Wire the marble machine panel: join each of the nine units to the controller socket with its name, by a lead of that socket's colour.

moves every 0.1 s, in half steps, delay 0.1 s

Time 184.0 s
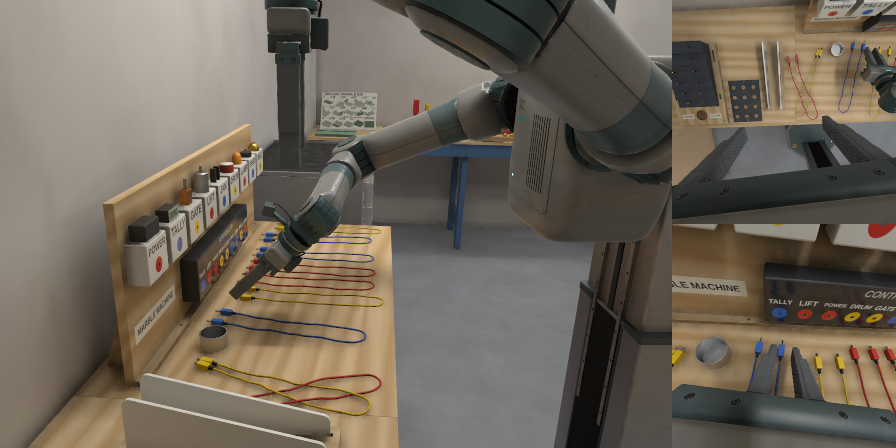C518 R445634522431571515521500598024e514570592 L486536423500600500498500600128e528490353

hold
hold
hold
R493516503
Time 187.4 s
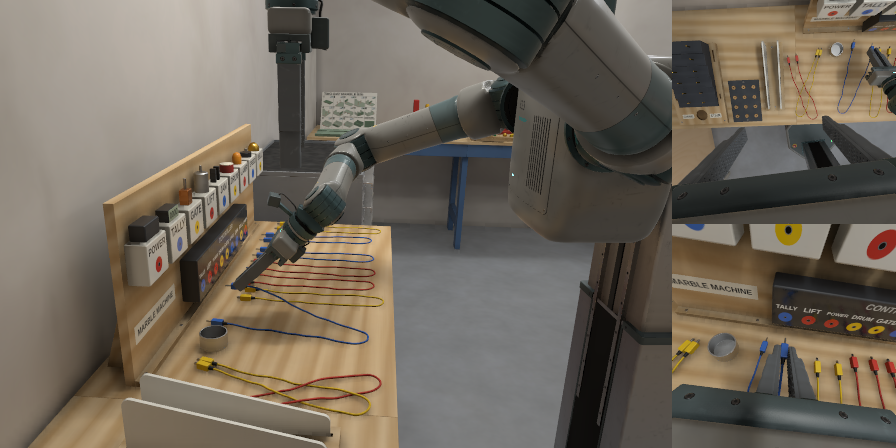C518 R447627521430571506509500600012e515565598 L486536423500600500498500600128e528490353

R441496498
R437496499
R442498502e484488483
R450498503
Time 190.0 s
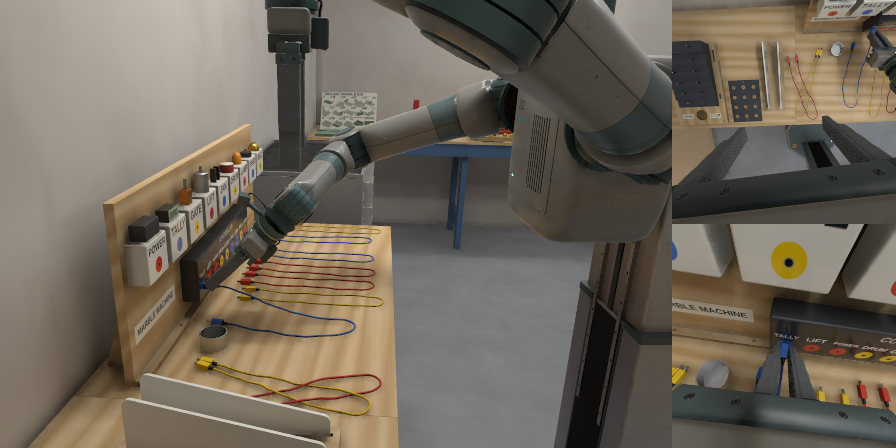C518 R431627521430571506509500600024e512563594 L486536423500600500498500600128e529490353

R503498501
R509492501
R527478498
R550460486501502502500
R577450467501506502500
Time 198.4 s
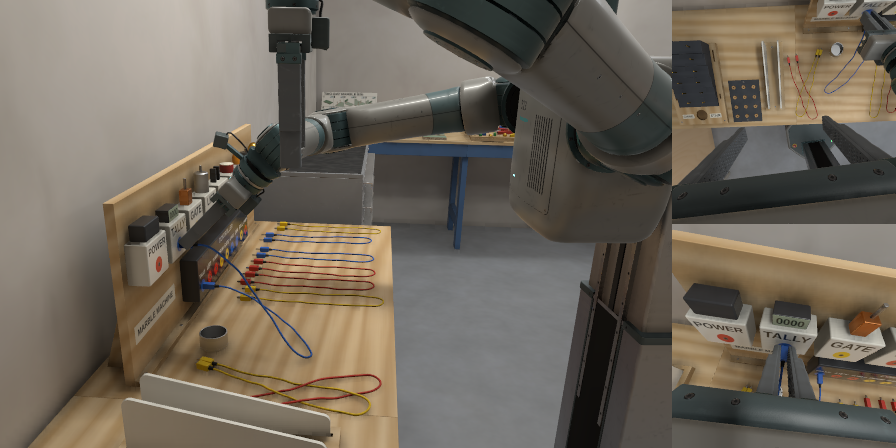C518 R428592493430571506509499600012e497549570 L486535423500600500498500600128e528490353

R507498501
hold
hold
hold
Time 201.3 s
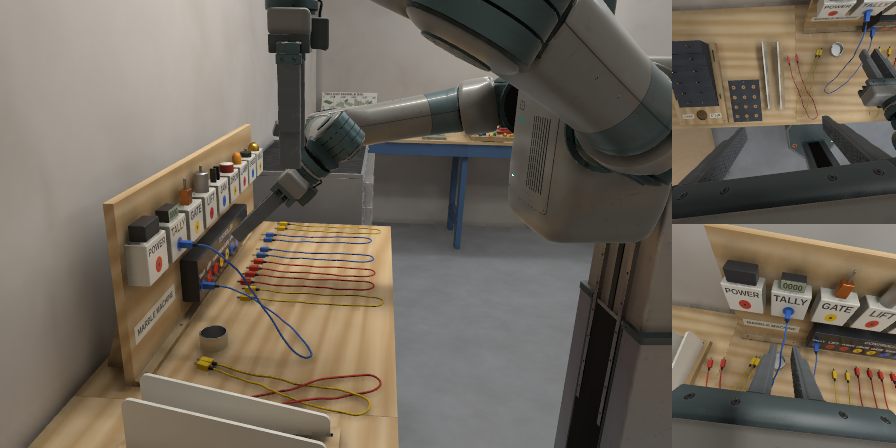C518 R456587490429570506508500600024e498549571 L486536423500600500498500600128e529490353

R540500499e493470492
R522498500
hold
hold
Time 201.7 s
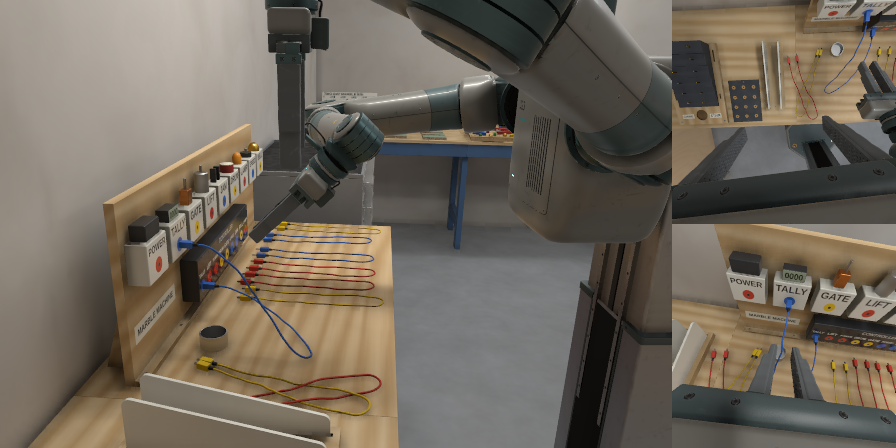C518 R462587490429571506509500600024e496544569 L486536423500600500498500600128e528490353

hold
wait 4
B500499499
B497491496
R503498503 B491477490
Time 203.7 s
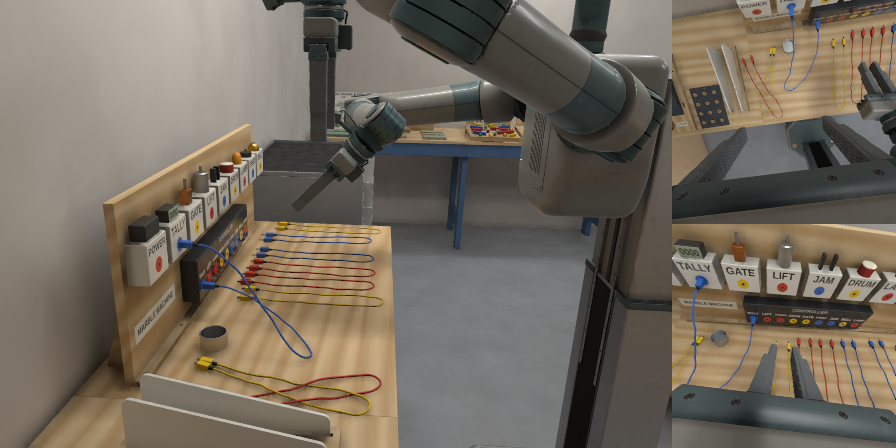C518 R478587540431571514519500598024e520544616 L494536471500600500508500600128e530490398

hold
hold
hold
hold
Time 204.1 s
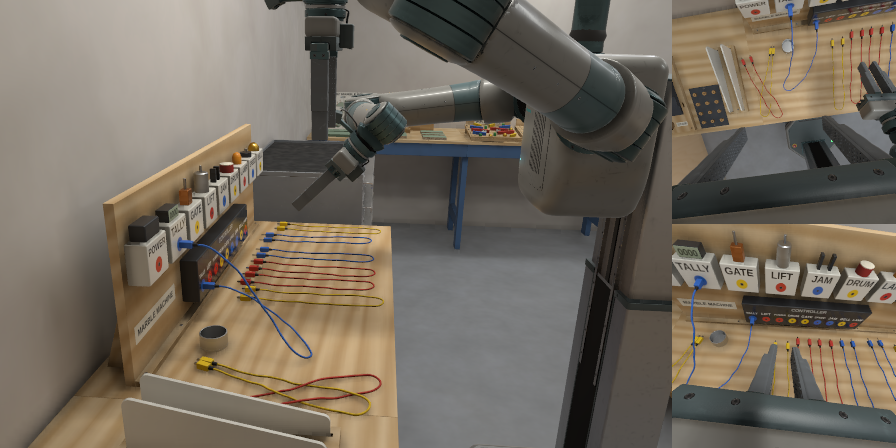C518 R479587541431571514519500598024e520544616 L495535473500600500509500600128e530490398

hold
hold
hold
R491518510500498500500
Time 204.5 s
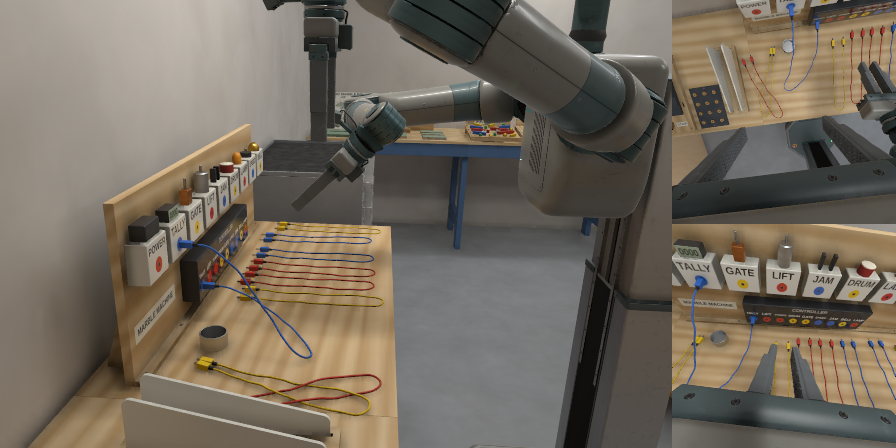C518 R478587541431571514519500598024e520544616 L495536472500600500509500600128e530490398

R478544515500496500500
R459576527500494500500
R446600532500492500500e529546544
R438614540498490501500e534550547
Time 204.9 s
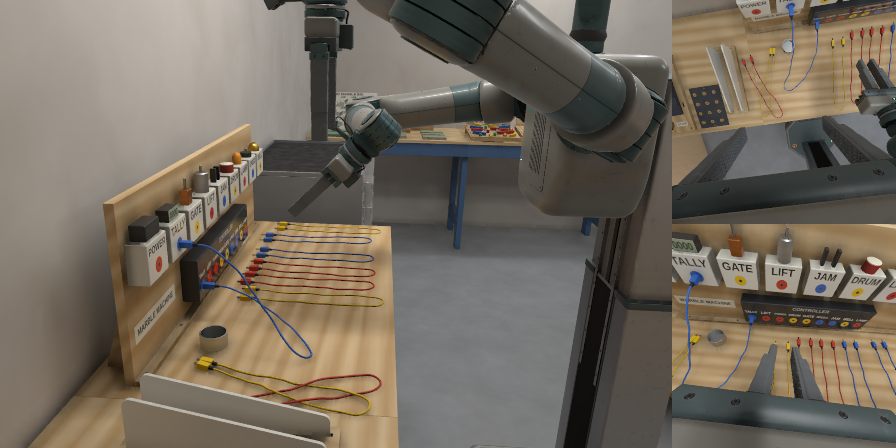C518 R476592542431571513518500598024e522547618 L495536472500600500509500600128e530490398

R437622541498490501500e535552544
R435624541499490503500e535554538
R435626541499490503500e531552529
R437624536501490502500
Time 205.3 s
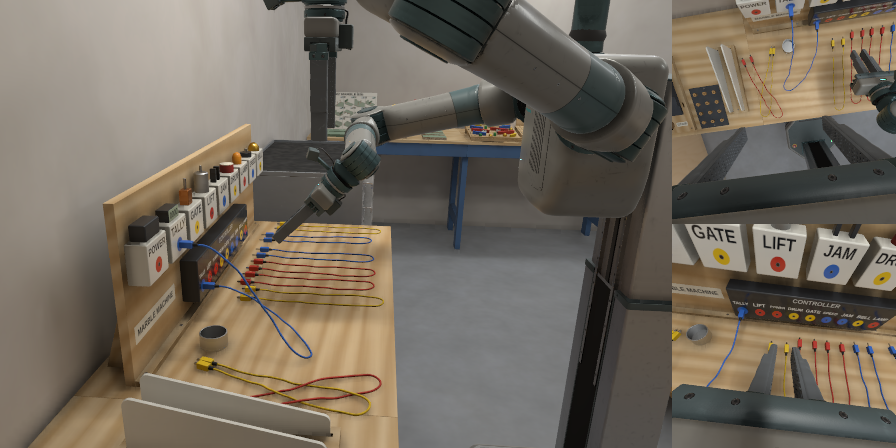C518 R465611548430571509513500599024e527555625 L495536472500600500509500600128e530490398

R444620531500492500500
R456602520
R468580513
R483548505498498501500
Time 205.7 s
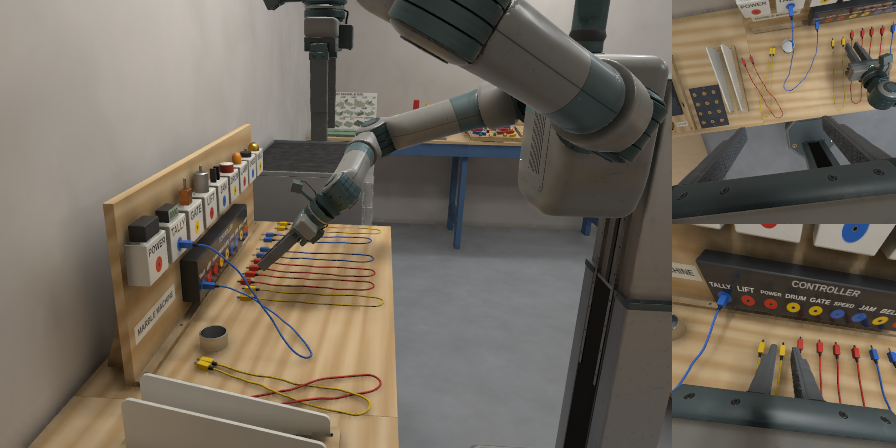C518 R455630553430571506509500600024e531563627 L495536472500600500509500600128e530490398

hold
hold
hold
hold
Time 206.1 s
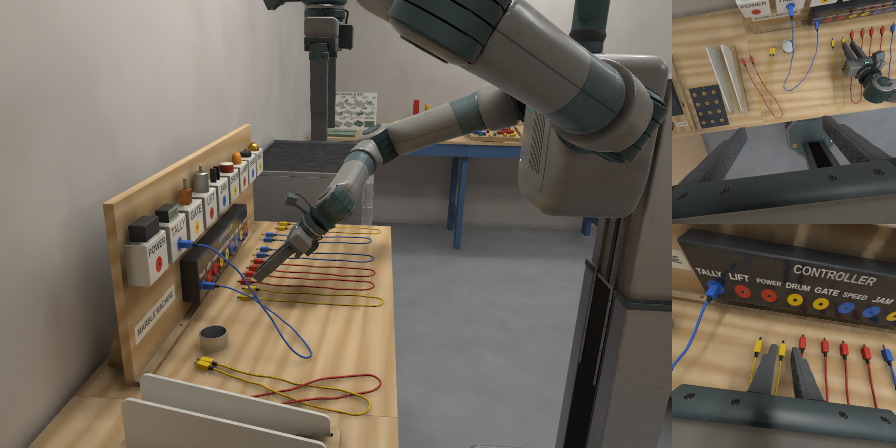C518 R453637554430571505508500600024e532566626 L495536472500600500509500600128e530490398

R494510500
R487520499e494506485
R480532499e494510481
R483534500
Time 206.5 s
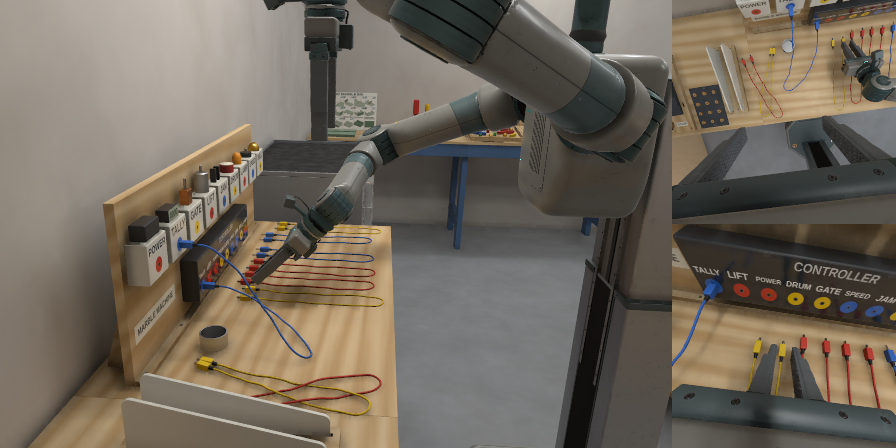C518 R452639554430571505508500600024e532567626 L495536472500600500509500600128e530490398

R486532502
R492528501
R494518500
hold
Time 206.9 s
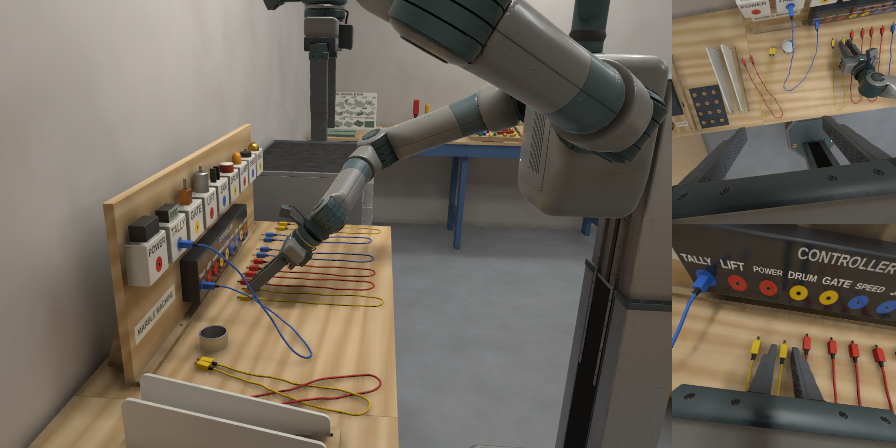C518 R449644554430571505508500600024e532569623 L495536472500600500509500600128e530490398

hold
R501502502500500500476
hold
hold
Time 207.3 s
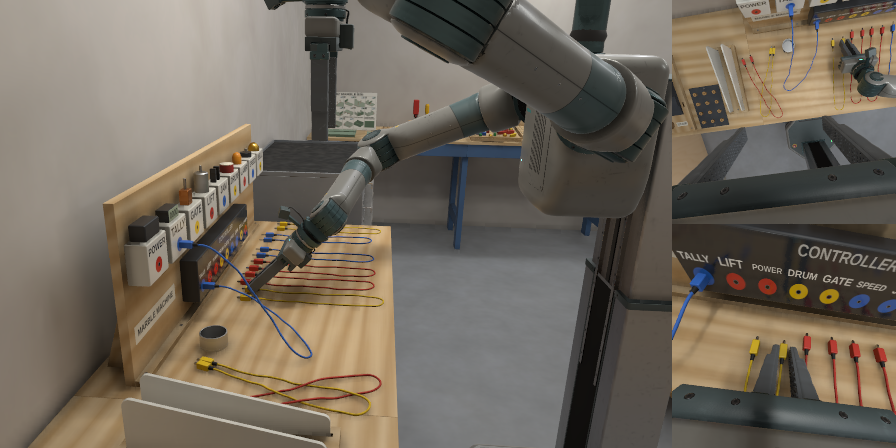C518 R449644554429571506508500600012e532570623 L495535472500600500509500600128e530490398

hold
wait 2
R510482498
R519460499
R527426502e494462522
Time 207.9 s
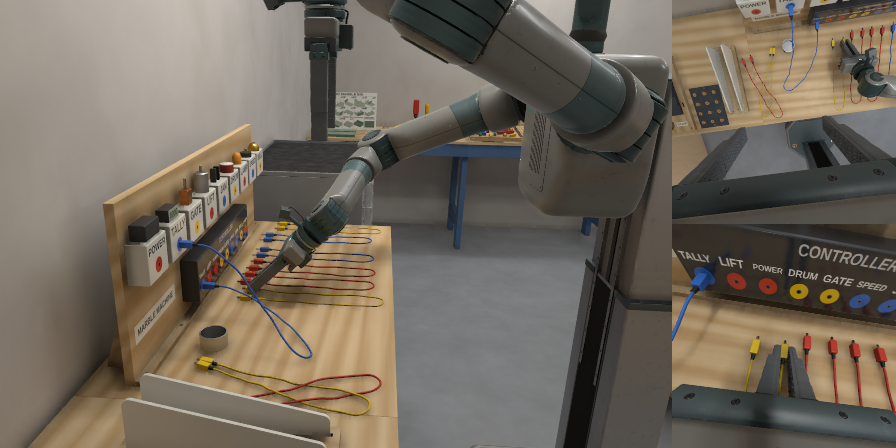C518 R449644554430571505508500600012e532570623 L495536472500600500509500600128e530490398

R525402509e492448529
R513396516e490440528
R500408522500502500500e493448525
R489450520e496472510
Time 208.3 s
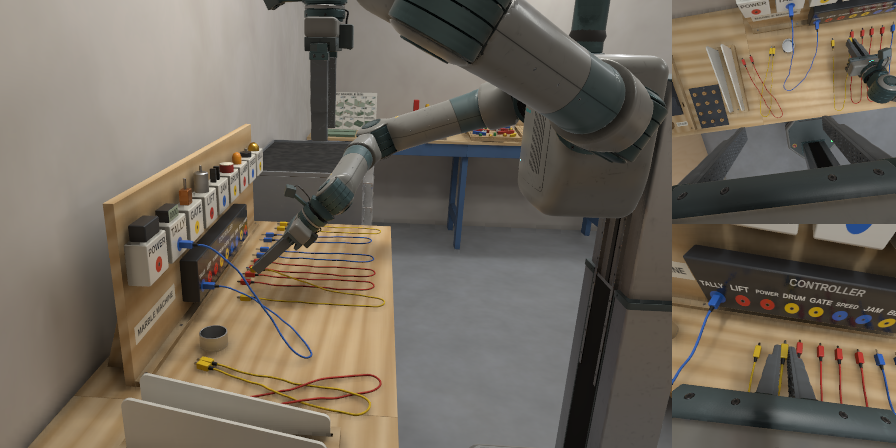C518 R452630555429571505508500600012e531563627 L495536472500600500509500600128e530490398

R484490513e497492499
R488512507
hold
hold
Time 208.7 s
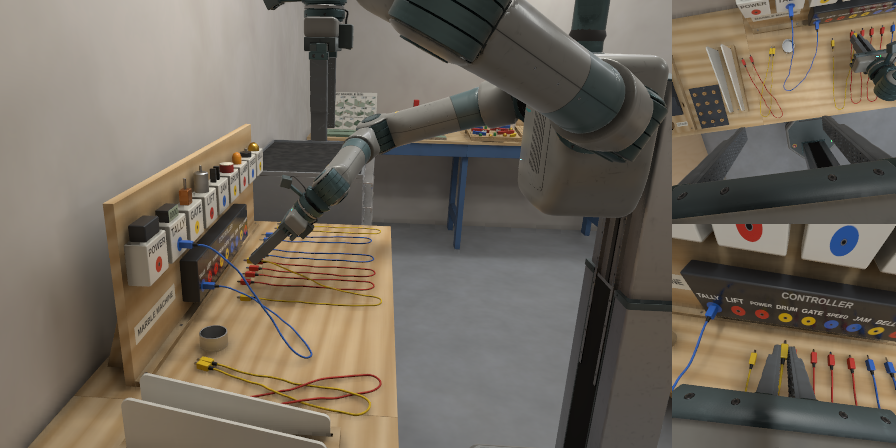C518 R450627557430571506509500600012e531559629 L495536472500600500509500600128e530490398

hold
hold
hold
R480500499
R458500498
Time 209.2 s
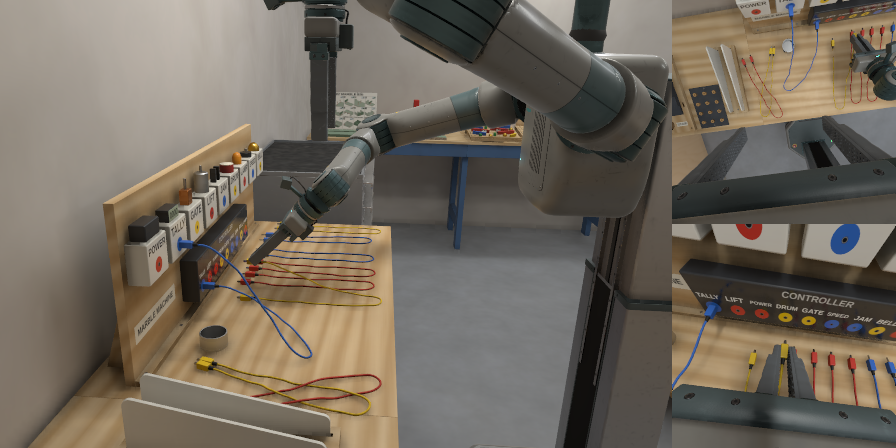C518 R450627557429571506509500600012e531560629 L495536472500600500509500600128e530490398

R436500498
R431498500
R436498502e481492469
R446498505
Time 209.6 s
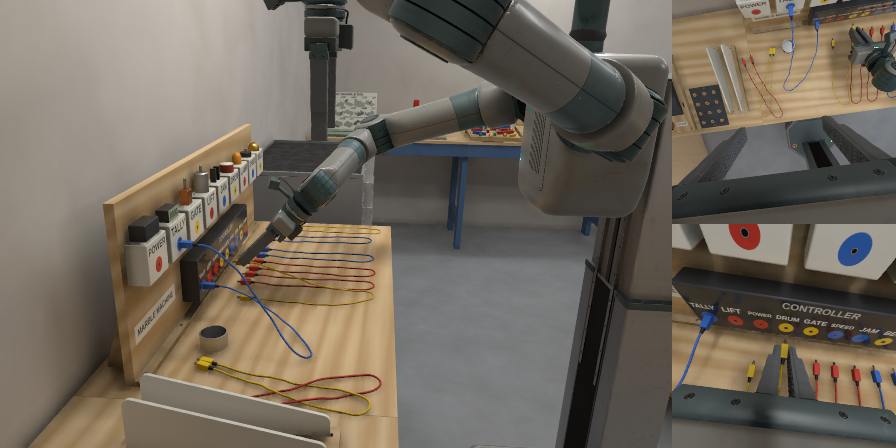C518 R442628557430571506509500600012e529560625 L495536472500600500509500600128e530490398

R455498505
R464498506
R464500506
R472502505
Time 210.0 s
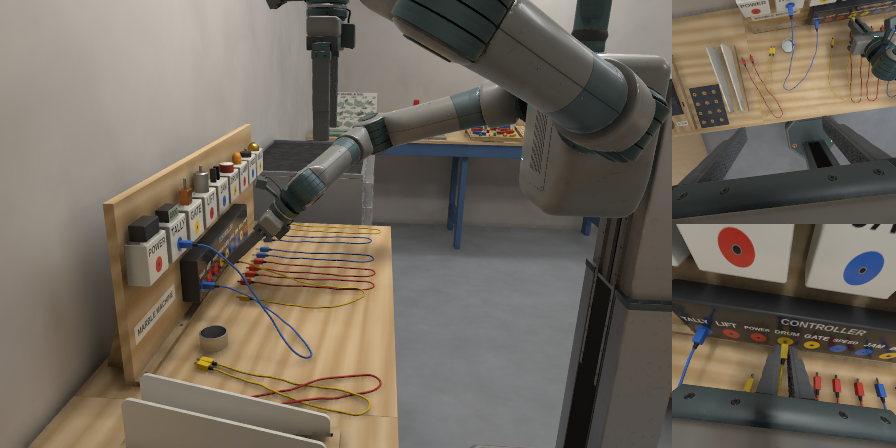C518 R435627557430571506509500600012e527558622 L496535472500600500509500600128e530490398

hold
hold
hold
R494500502
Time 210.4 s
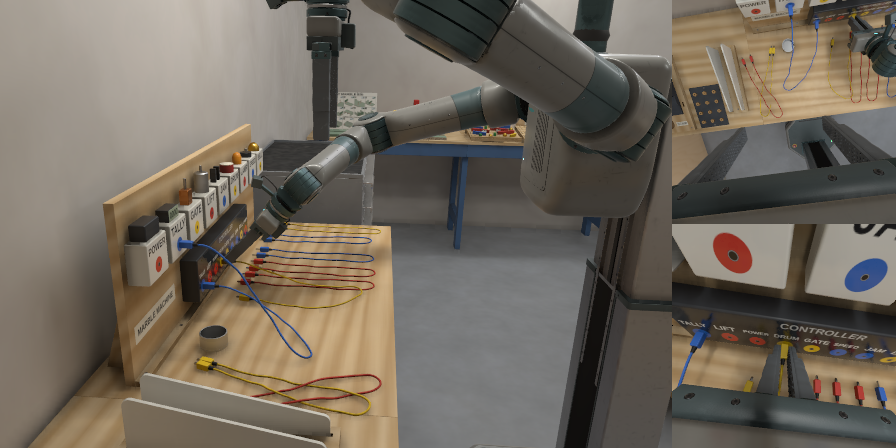C518 R434627557431572506509500600012e526558621 L496535472500600500509500600128e530490398

R505498502
R507498501
hold
R506496500
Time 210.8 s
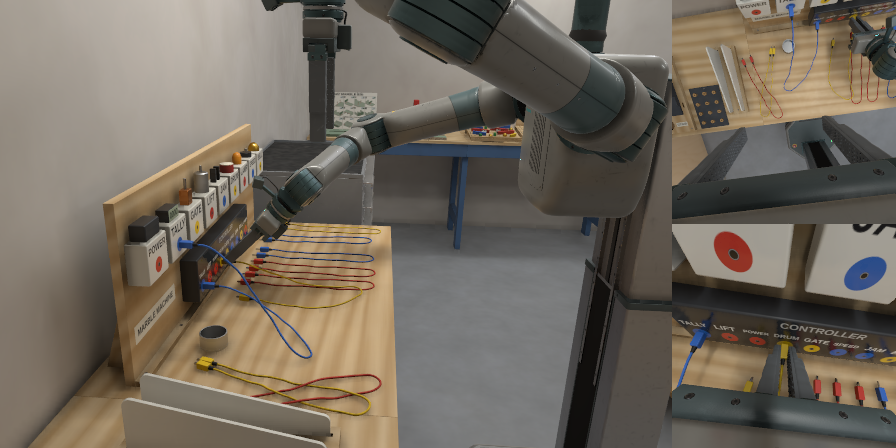C518 R434627557430571506509500600012e527558622 L494536472501600500508500600128e530490398

hold
hold
hold
R506496500500500500512
hold
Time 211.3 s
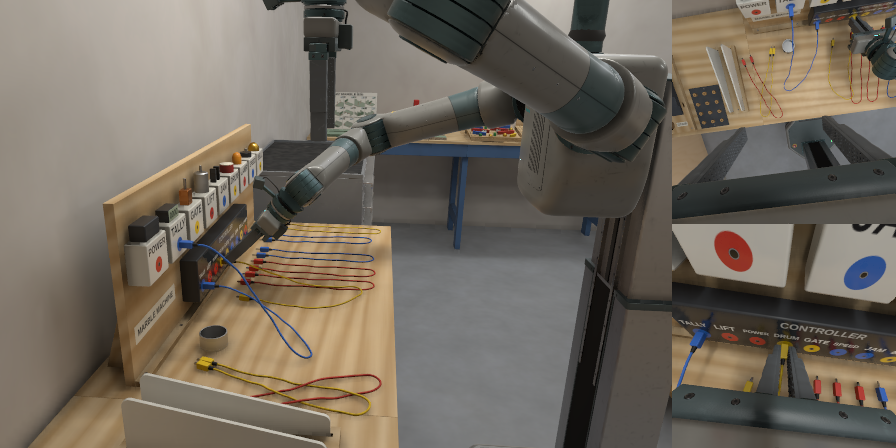C518 R434628557430571506509500600012e527559623 L495536472500600500509500600128e530490398

hold
hold
R510492503
R522478502e499486509
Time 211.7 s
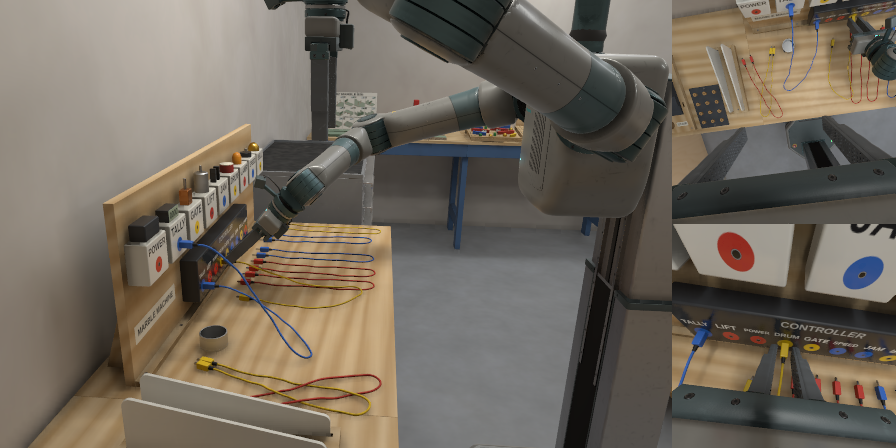C518 R435627557430571506509500600024e527559623 L495535472500600500509500600128e530490398

R543464515
R561456538
R572460566500502500500
R573466589e550478592
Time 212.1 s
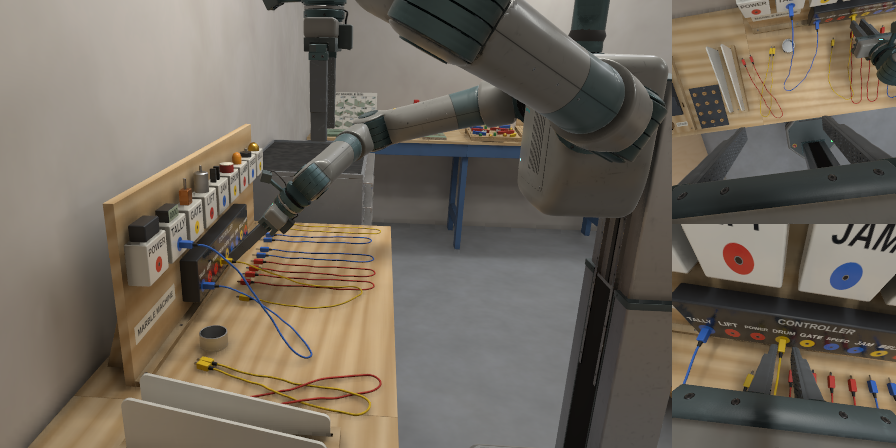C518 R440623559430571506509500600024e528556627 L495536472500600500509500600128e530490398

R572474605e559478597
R571478612500502500500e566474599
R557498604500504500500
R535530587
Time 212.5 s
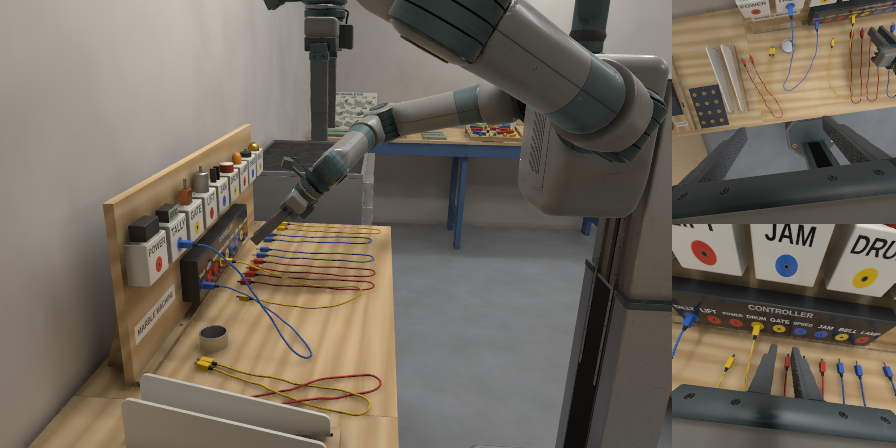C518 R451618574429571507510500600024e537552643 L495536472500600500509500600128e530490398

R506564562
R483588537
R473590518e497546477
R474576506e489536472
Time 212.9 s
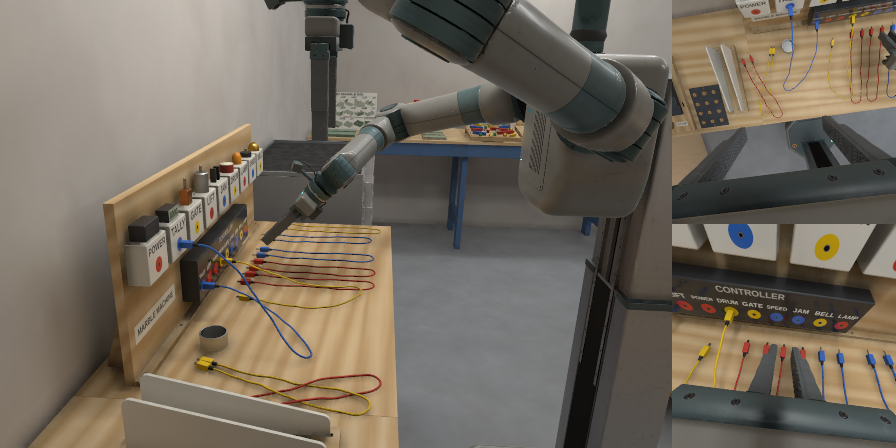C518 R454626586430571508511500599024e545555650 L495535472500600500509500600128e530490398

R484552502
hold
hold
hold
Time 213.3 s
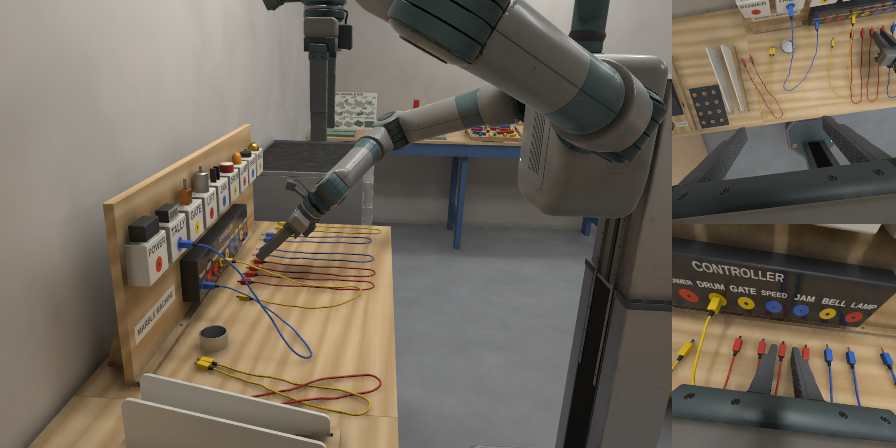C518 R450636587430571508511500599024e544560647 L495536472500600500509500600128e530490398

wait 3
R502498499
R501498497
hold
hold
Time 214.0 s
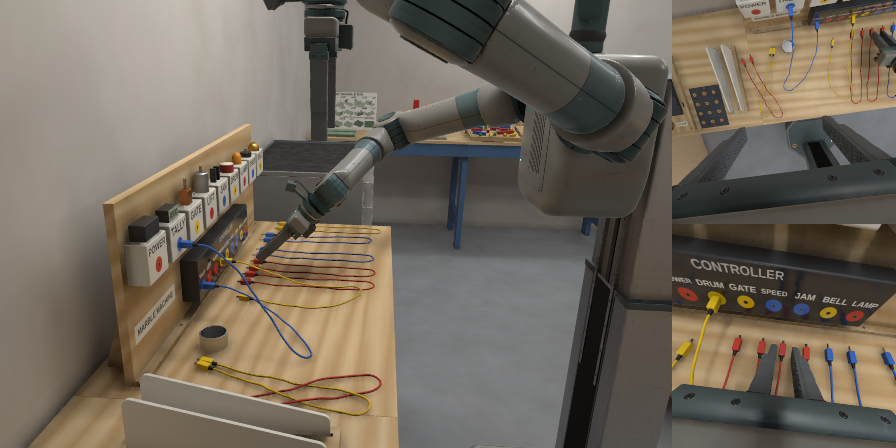C518 R450637587430571508511500599024e544560647 L495536472500600500509500600128e530490398

hold
hold
R494508500
R486520502
R481530501
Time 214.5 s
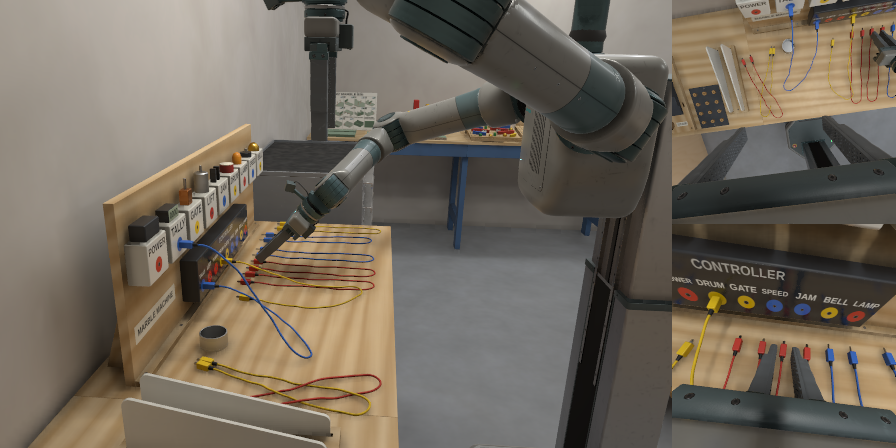C518 R450637586430571508511500599024e544560647 L495536472500600500509500600128e530490398

R482534503
R486532502
R492528501
R496518500
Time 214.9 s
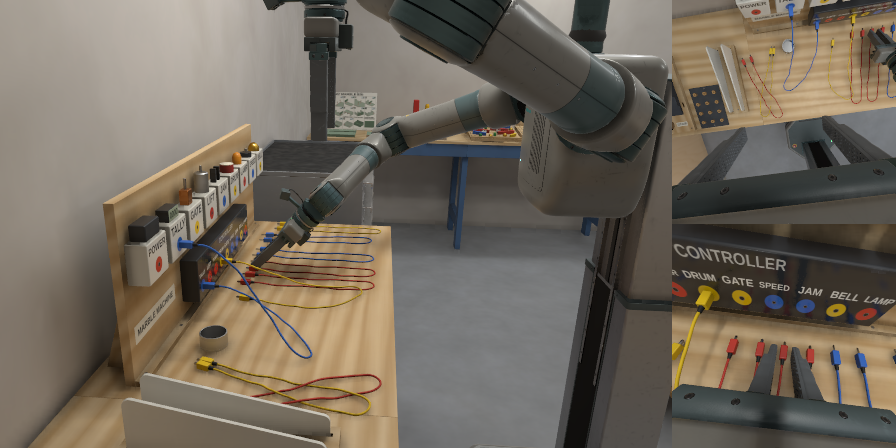C518 R446643587430571508511500599024e543563644 L495536472500600500509500600128e530490398

hold
hold
hold
R503500501500500500476
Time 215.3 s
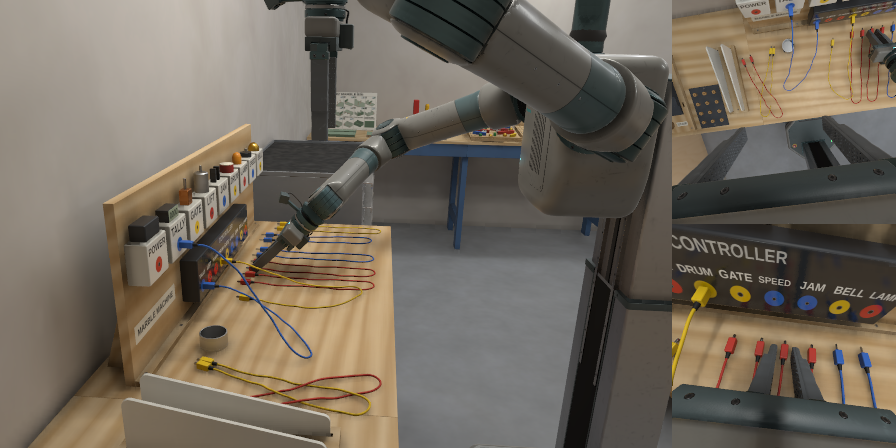C518 R446644587430571508511500599024e543565643 L495535472500600500509500600128e530490398

hold
R502500499
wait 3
R512480497
R523458497e498476512
